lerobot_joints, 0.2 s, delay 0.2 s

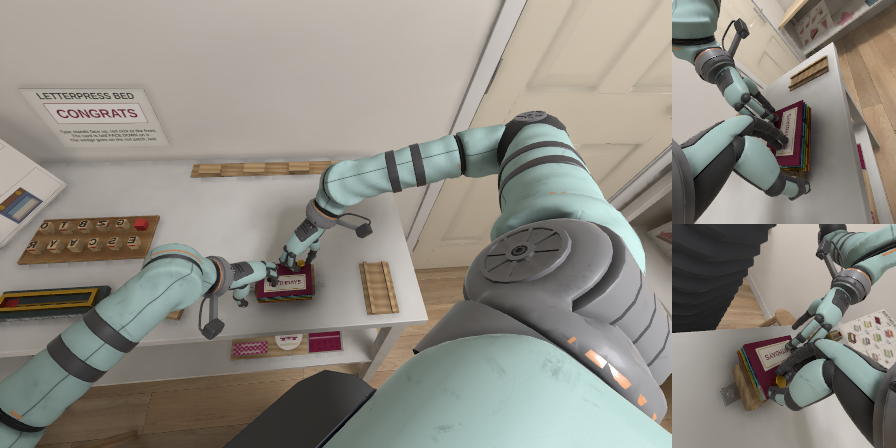R joints 42 75 -64 114 109 -47 -35, 365 -227 864, 0 -2 -100, 16 99 -2, 16, tips 13 28 104, 17 56 105, 3 56 105. L joints 54 16 -64 92 75 -67 8, 367 -120 862, 1 -2 -100, -7 100 -2, 53, tips 13 -7 104, 18 -72 105, 3 -73 105. Torso joints 294. Base. Head -40 49. Camera 88 -50 1416, 45 -42 -79, -64 -77 5
{"right_j1.pos": 42.3, "right_j2.pos": 75.1, "right_j3.pos": -64.4, "right_j4.pos": 113.8, "right_j5.pos": 109.1, "right_j6.pos": -46.5, "right_j7.pos": -35.3, "right_grip.pos": 20, "right_thumb_x.pos": 12.7, "right_thumb_y.pos": 27.6, "right_thumb_z.pos": 103.6, "right_index_x.pos": 17.4, "right_index_y.pos": 55.9, "right_index_z.pos": 105.2, "right_middle_x.pos": 2.6, "right_middle_y.pos": 56.5, "right_middle_z.pos": 105.2, "left_j1.pos": 54.0, "left_j2.pos": 16.0, "left_j3.pos": -64.3, "left_j4.pos": 92.0, "left_j5.pos": 75.5, "left_j6.pos": -66.7, "left_j7.pos": 8.0, "left_grip.pos": 66, "left_thumb_x.pos": 12.8, "left_thumb_y.pos": -6.7, "left_thumb_z.pos": 104.4, "left_index_x.pos": 17.7, "left_index_y.pos": -72.1, "left_index_z.pos": 105.2, "left_middle_x.pos": 3.3, "left_middle_y.pos": -72.5, "left_middle_z.pos": 104.9, "t1.pos": 293.7, "forward.pos": 0.0, "left.pos": 0.0, "turn_left.pos": 0.0, "pan.pos": -40.0, "tilt.pos": 48.7}

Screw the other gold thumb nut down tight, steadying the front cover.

{"right_j1.pos": 52.3, "right_j2.pos": 62.2, "right_j3.pos": -66.4, "right_j4.pos": 96.8, "right_j5.pos": 137.5, "right_j6.pos": -88.9, "right_j7.pos": -71.9, "right_grip.pos": 23, "right_thumb_x.pos": 12.8, "right_thumb_y.pos": 24.5, "right_thumb_z.pos": 104.1, "right_index_x.pos": 17.0, "right_index_y.pos": 54.5, "right_index_z.pos": 105.1, "right_middle_x.pos": 3.1, "right_middle_y.pos": 54.3, "right_middle_z.pos": 105.2, "left_j1.pos": 54.2, "left_j2.pos": 15.4, "left_j3.pos": -64.9, "left_j4.pos": 90.8, "left_j5.pos": 75.8, "left_j6.pos": -67.3, "left_j7.pos": 8.2, "left_grip.pos": 70, "left_thumb_x.pos": 12.9, "left_thumb_y.pos": -7.0, "left_thumb_z.pos": 104.4, "left_index_x.pos": 17.7, "left_index_y.pos": -71.5, "left_index_z.pos": 105.3, "left_middle_x.pos": 3.3, "left_middle_y.pos": -77.5, "left_middle_z.pos": 107.9, "t1.pos": 293.2, "forward.pos": 0.1, "left.pos": 0.1, "turn_left.pos": 0.0, "pan.pos": -39.9, "tilt.pos": 48.7}
